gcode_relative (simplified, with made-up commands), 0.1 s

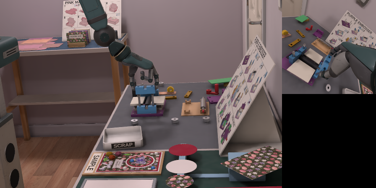R 232 -515 114, 16 -1 -99, 8 -100 3, 44, tips 14 7 125, 15 86 125, 6 45 62. Base. Camera -1347 -866 591, 93 22 -30, 20 -98 -8

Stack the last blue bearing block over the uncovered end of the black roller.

G91 G1 X0.0 Y0.0 Z0.0 A0.0 B0.0 C0.0 S28.5
